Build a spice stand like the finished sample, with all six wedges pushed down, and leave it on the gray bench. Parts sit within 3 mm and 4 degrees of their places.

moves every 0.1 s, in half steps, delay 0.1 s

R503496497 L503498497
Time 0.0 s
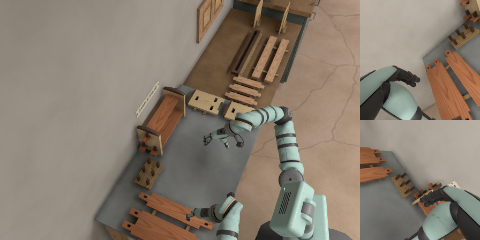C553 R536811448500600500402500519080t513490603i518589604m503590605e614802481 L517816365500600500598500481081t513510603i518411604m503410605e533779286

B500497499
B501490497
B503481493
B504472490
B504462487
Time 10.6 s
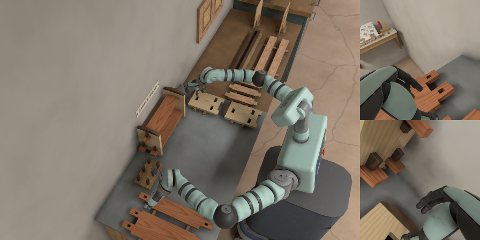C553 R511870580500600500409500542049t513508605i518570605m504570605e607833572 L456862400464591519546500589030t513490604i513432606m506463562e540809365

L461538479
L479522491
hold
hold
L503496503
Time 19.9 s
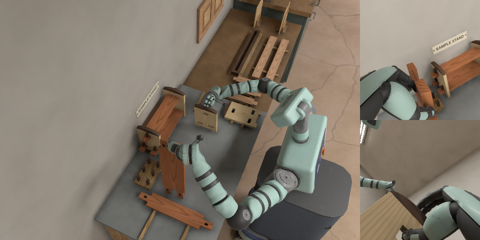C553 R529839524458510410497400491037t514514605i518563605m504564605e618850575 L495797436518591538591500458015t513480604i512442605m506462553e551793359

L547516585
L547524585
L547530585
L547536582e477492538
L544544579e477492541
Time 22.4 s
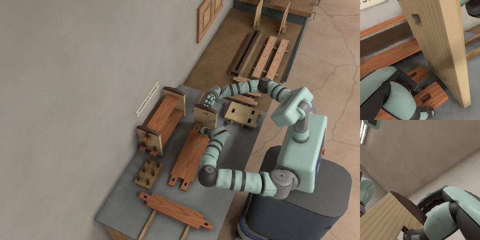C553 R530839524458510410497401490037t512515604i518564605m504565605e618850574 L532875509517591538591500458015t512480604i512442605m506462553e527817412

Rt505536487m500486496
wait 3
L501496496
L502496494
R503498497
L501496496
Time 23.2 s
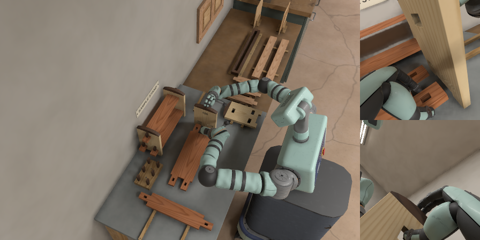C553 R530839525458510410497401490037t512515604i517564605m503565605e618850574 L532875509517591538591500458015t512480604i512442605m506462553e527817412

hold
hold
L502494501
L502494507
L502494510
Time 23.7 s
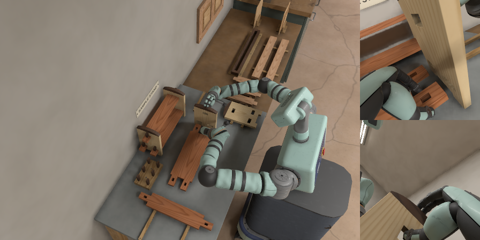C553 R530840524458510410497401490037t512515604i517564605m503565605e618850574 L531875509517591538591500458015t512480604i512442605m506462553e527817412

L504492511
L504492511e501494511
L504494508
L505494507
L505494507
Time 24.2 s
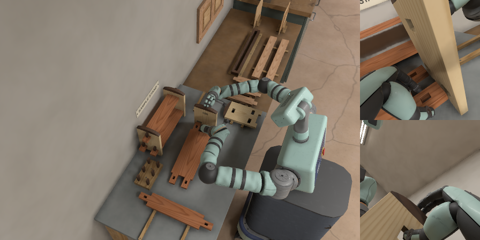C553 R530840525458510410497401490037t512515604i517564605m503565605e618851574 L532874512517591538591500459015t512480604i512442605m506462553e527816415

L507494508
L507494511
L507494511
L507492508
hold
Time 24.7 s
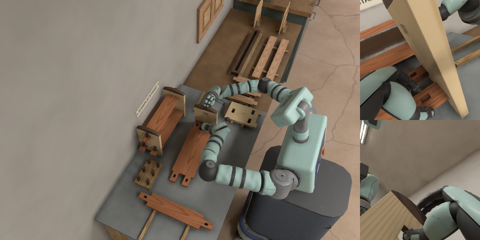C553 R530840525458510410497401490037t513514604i517564605m503564605e618850575 L533874515517591538591500459015t512480604i512442605m506462553e528816418

hold
L504496498
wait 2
L503498497
L505500494
L505502494
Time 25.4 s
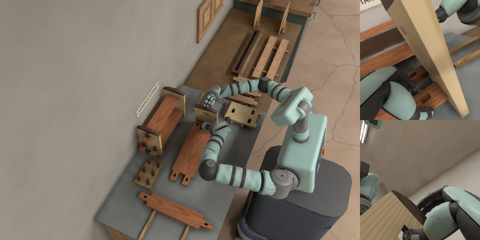C553 R530840525458511410497401489037t513514604i517564605m503564605e618850575 L533874515517591538591500458015t512480604i512442605m506462553e528816418

L505502494
L505498497501502498500
L506496502
L507494508
L507494511
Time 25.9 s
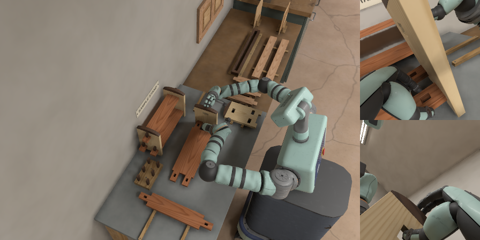C553 R530840525458511410497401490037t513514604i517564605m503564605e618850575 L534875515518590539591500458015t512480604i512442605m506462553e528817418

L507494511
L505496507
L503496503
L503496500
hold
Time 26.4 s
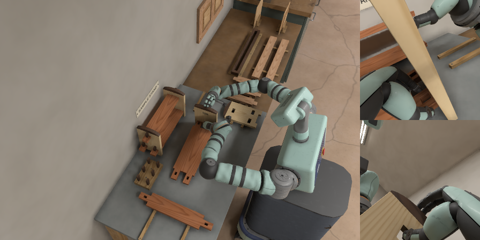C553 R530840525458510410497401490037t513514604i517564605m503564605e618851575 L535874517518591538591500458015t512480604i512442605m506462553e528817421

hold
L504496498
L503496500
L504496501
L503496503500500500500t503473491i505527489
Lt501490498i502510498
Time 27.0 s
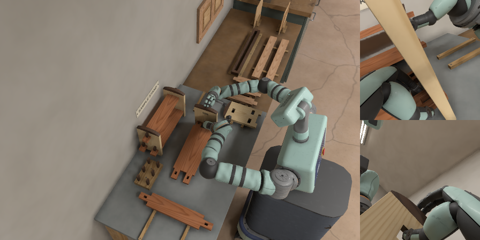C553 R530840525458510410497401490037t513514604i517564605m503564605e618851575 L536874518518591539591500458015t512480604i512442605m506462553e528817421

Lt500501500i500499500
Lt500501500
L503498497t500501500i500498500
Lt500502500i500498500
Lt500505500i500495500m500500501
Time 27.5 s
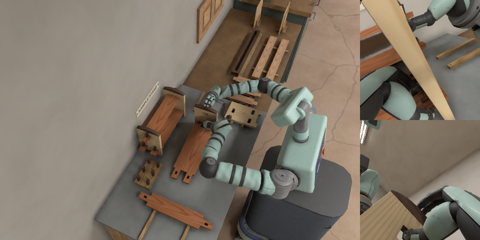C553 R530840525458510410497401490037t513514604i517564605m503564605e618851574 L536874518518591538591500458019t512483605i512440606m506462553e528817422

Lt501506500i500494500m500501505
Lt501503500i500496500m500500505
Li501499500m500500505
Lm500500505
L499488494
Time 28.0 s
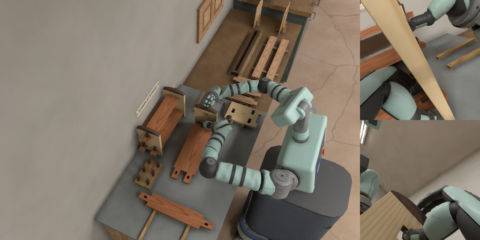C553 R530840525458510410497401490037t513514604i517564605m503564605e618851574 L536874518518591538591500458026t512487605i513434606m506463558e528817422

L499480489t500496500i500503500m499501503
Rt502536487 L492468475t501494500i500505500
L482460462i500505500
L470464442t500495500i500506500m500500501e496474438
L459474423t500496500i500506500e499480419
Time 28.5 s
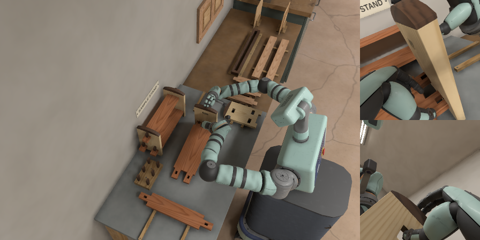C553 R530840525458510410497400490037t513514604i517564605m503564605e618851574 L532868512518590539591500458018t513482605i513439606m505464562e528813416

L454484414t500496500i500506500e502490409
L454492411t500496500i500506500
L454498411t500495500i500506500
L452500410t500495500i500506500
L452502410t499495500i500506500
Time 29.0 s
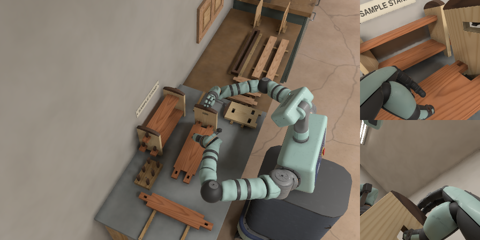C553 R530840524458510410497401490037t513514604i517564605m503564605e618850574 L519865489518590539591500458008t513476605i513448606m505464563e529810391

L452504413t499495500
L452508413t500495500
L452510413t501496499i501505499m500500499e529498441
L454516414t500497500i500501500m500499500e530496447
L456520418e526500455
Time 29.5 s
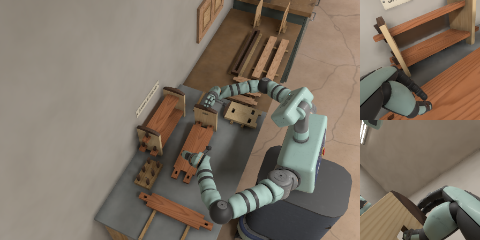C553 R530840524458510410497401490037t513514604i517564605m503564605e618850574 L505868465518590539591500458000t513470604i514454605m505464562e537810370

L461530427i500498500e521506468
L468540441
L482544465m500501500
L496540486
L501528498
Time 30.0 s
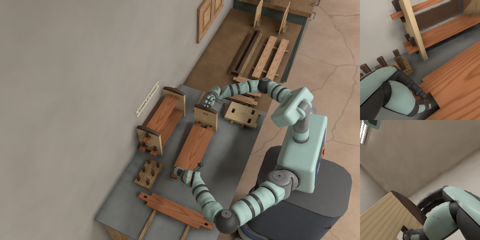C553 R530840524458510410497401490037t513514604i517564605m503564605e618851574 L497879450518590539591500458000t513469605i514453605m505463563e542811361

L505516504
L506506505
L507500508
L508496512
L510496516
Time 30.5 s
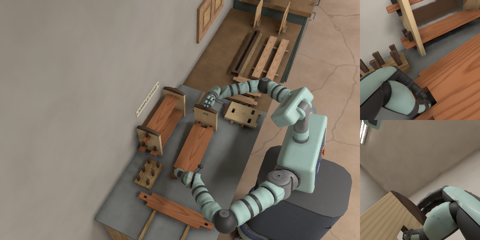C553 R530840524458510410497401490037t513514604i517564605m503564605e618851574 L497883451518590539591500458000t513468605i514453605m505464563e541814362

L511496519
L511496519
L512496520
L512496520
L511496519t501501500
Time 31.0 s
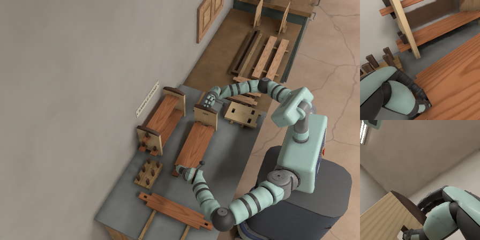C553 R530840524458510410497401490037t513514604i517564605m503564605e618850574 L499882456518591538591500458000t512468605i514453605m505464563e539815364

L511498519
L509498515
L508498509i499499500
hold
hold
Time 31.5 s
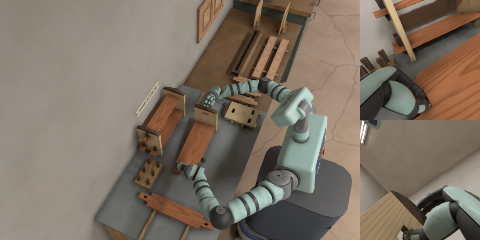C553 R530840524458510410497401490037t513514604i517564605m503564605e618850574 L501882459518591538591500458000t513468604i514453605m505464563e537816367

hold
Rt500519496i500488498m501493498 Lt500502500
Rt501500500i500499500m500499500
Rt500499500i500501500m500501500 Li499498501
Rt500499500i500502500m500502500
Rt500499500i500502500m500503500
R503498500t500499500i500503500m500503500
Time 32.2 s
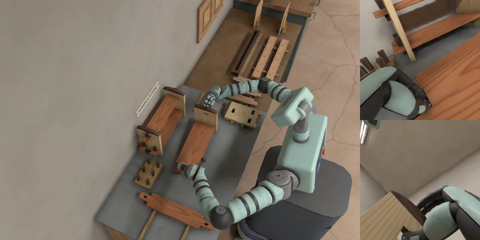C553 R530840524458510410497401490042t513511605i517566605m503566606e618850574 L501882459518591539591500458000t513468604i513453606m505464562e537816367

Rt500494500i500506500m500506500
Rt500496500i500504500m500503500
Rt500498500i500502500
Lt500502501
R503496503t500500499 L501494498
R508496509t500501500 L500490497
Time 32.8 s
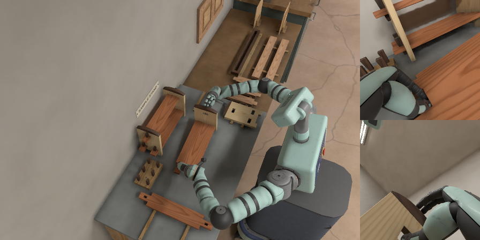C553 R530840524458510410497401490049t513508605i517570605m503570606e618851574 L501882459518591538591500458000t513469604i513453606m505464562e537816367

R512494520 L498476493t500508500i499493499
R516492528 L499460489500504503500t500511500i499489499
R518488532501500498500 L502454491499512504500t500515499i500485499
R513482531502502494500 L502458494498522506500t500516500i500483500
R502470523506506487500 L503466497497528507500t500515500i500485500
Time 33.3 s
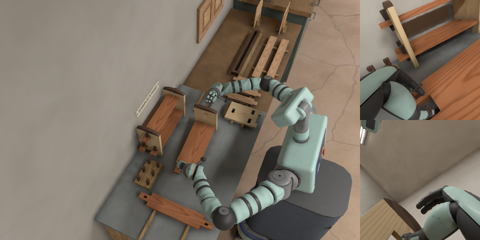C553 R533838531458511410496401490048t513509605i517570605m503570606e621849577 L500874457518591537588502452016t513481605i513440605m505464563e539812364

R490456512509512479500 L504474498497532510500t500510500
R483446505510514475500 L505476497497536510500
R481442498510516472500 L507478495497536510500
R481444492508520471500 L507478495496536512500
R482448488507522472500 L507478495496536512500
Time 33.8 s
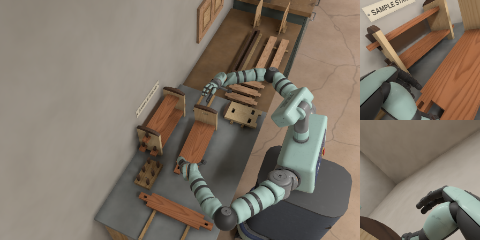C553 R528825533451530418470406484048t513509605i517570605m503570606e627833582 L501868456520594526566507425035t513493605i513428605m505464562e541810363

R481454485506524474500 L507478495497536510500
R479462481505526475500 L507480495497536510500e492502509
R477472474505526475500 L507480495496536512500
R478480470503528477500 L509480495496536512500
R478488467502528476500 L511482493497536510500
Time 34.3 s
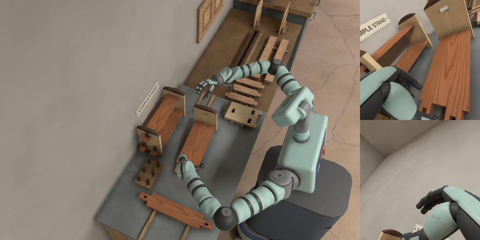C553 R522817529443545431447416489048t513509605i517570605m503570606e628822583 L502863455517597517539509408035t513493605i513428605m505464562e540810363

R479496465502528476500 L506480492495536509500
R482502462502528476500 L506480492495536509500
R483508461502526476500 L509480492497536510500
R485514462502526476500 L511480493496536512500
R486518463503526474500 L511482493496534512500
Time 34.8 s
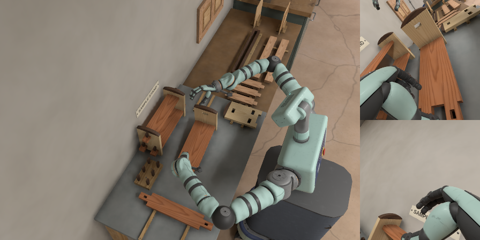C553 R515819519440559446428431505048t513509605i517570605m503570606e622814580 L504859452513599509505508400035t513493605i513428605m505464562e539812365

R488520464501524473500 L510482490497534510500
R488522464500522472500 L510480490495536509500
R488524467500520469500 L510482490494536511500
R490524468500518469500e459464464 L511482493496534512500
R490522468498518470500e459464459 L511484493498528509500e491496514
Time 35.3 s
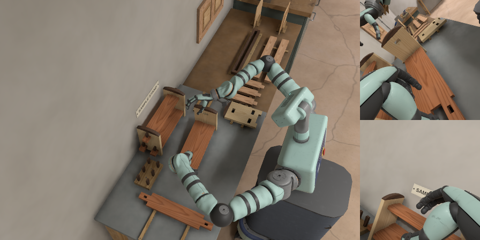C553 R511826510448574458414453521048t513509605i517570605m503570606e612806573 L506855450504600502471503404035t513493605i513428605m505464562e537812368

R487522472497518469500 L508488493498522506500e493490515
R487520474497516469500 L505490497497512503500e494492513
R489522476498514468500 L506496499499504502500e494500511
R489520478496514466500 Le495506506
R489520478495512468500
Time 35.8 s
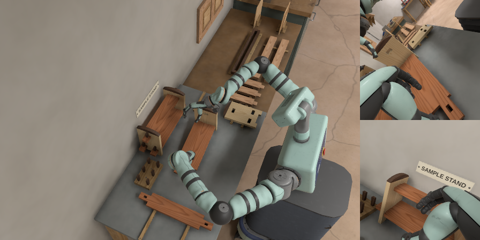C553 R508834502467586462409481536048t513509605i517570605m503570606e601797562 L507853448500600500458500409035t513493605i513428605m505464562e537810369

R489518481497510472500
R494510488498506480500
R501504493499502489500
hold
hold
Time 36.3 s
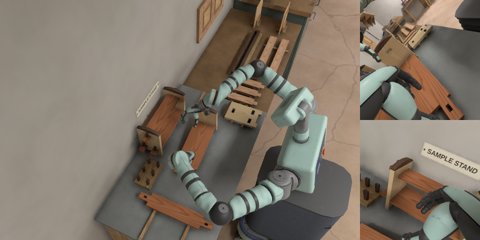C553 R506838499482590461409500542048t513509605i517570605m503570606e595795553 L507853448500600500458500409035t513493605i513428605m505464562e537811369

hold
R503498500
hold
hold
L506496502
hold
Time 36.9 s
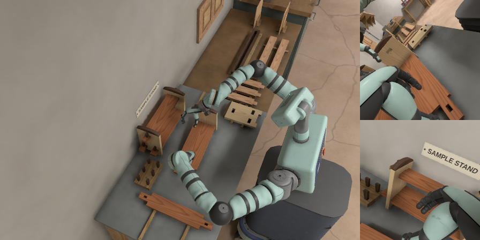C553 R506838498482590461409500542048t513509605i517570605m503570606e594795553 L507853448500600500458500409035t513493605i513428605m505464562e537811369

L503498503
hold
hold
B500501500
B500507500
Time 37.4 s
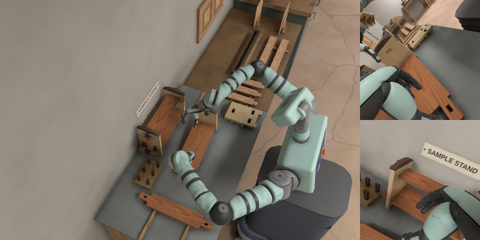C553 R506838499482590461409500542048t513509605i517570605m503570606e595795553 L507853449500600500458500409035t513493605i513428605m505464562e537811369

L503496500 B499519500
B498533501
B497546501
B496554501
B496559502
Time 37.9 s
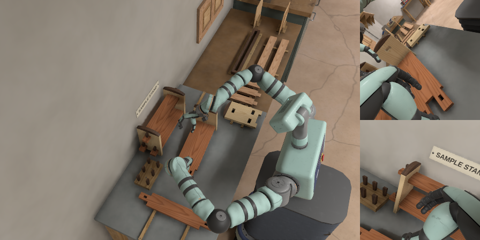C553 R501838487482590461409500542048t513509605i517570605m503570606e589795540 L502853437500600500458500409035t513493605i513428605m505464562e532811356

B496560502
B496557501
B497551501
B498542501
B498530501
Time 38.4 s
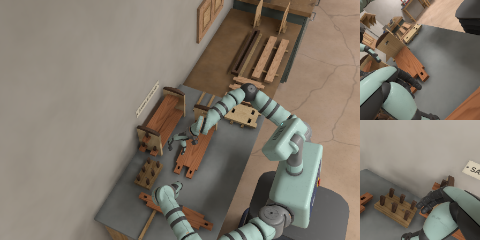C553 R489838455482590461409500541048t513509605i517570605m503570606e578795511 L490853406500600501459501409035t513493605i513428605m505464562e521811327

B499516501
hold
hold
hold
hold
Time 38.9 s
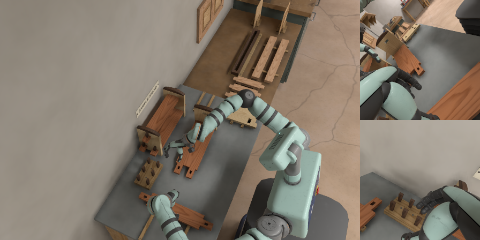C553 R487838449482590461409500541048t513509605i517570605m503570606e575796504 L488853399500600500459500409035t513493605i513428605m505464562e518811319

hold
hold
hold
hold
hold
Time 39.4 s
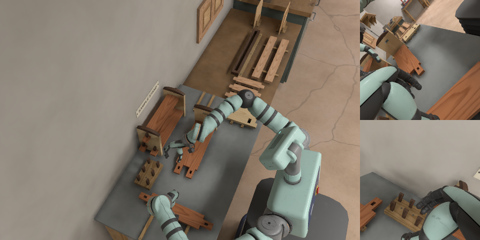C553 R486838448482590461409500541048t513509605i517570605m503570606e574795503 L487853398500600501459501409035t513493605i513428605m505464562e518811319

Rt500497500i500503500m500496498
Rt500492501i498509501m500484491
Rt500485500i496514500m501472477
Rt500483499i496514499m502471466
Ri497510498m502482467
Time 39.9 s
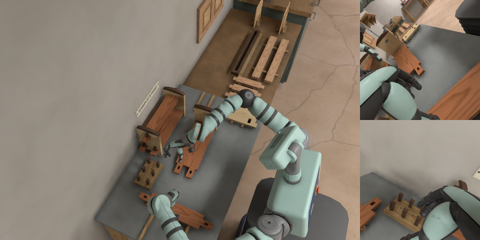C553 R486838448482590461409500541052t512502605i516579606m503555597e574795503 L488853398500600501459500409035t513493605i513428605m505464562e518811319

Rt500493498
hold
Rm500500496
hold
hold
Lt500502500i500498500m500500502
